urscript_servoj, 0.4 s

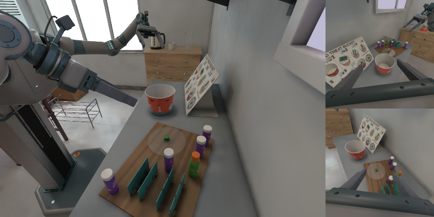R joints 56 69 -25 125 -95 80 13, 580 -333 333, 60 38 -70, 58 -82 5, 99. L joints 65 49 -30 86 -72 83 -26, 691 269 353, 27 -81 -52, -89 -41 18, 128. Torso joints 678. Base. Camera 676 -727 544, 5 82 -57, 100 -8 -3
servoj([0.9829, 1.2019, -0.4387, 2.1884, -1.6536, 1.3909, 0.2307]) # right
rq_move(58) # right
servoj([1.1413, 0.8487, -0.5310, 1.5092, -1.2521, 1.4560, -0.4556]) # left
rq_move(0) # left
set_torso([0.678])
set_base([0.000, 0.000, 0.0000])

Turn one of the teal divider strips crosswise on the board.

servoj([0.7658, 1.2107, -0.4879, 1.9072, -1.5021, 1.3141, -0.3889]) # right
rq_move(138) # right
servoj([1.1411, 0.8491, -0.5307, 1.5100, -1.2516, 1.4561, -0.4552]) # left
set_base([0.000, 0.000, -0.0002])
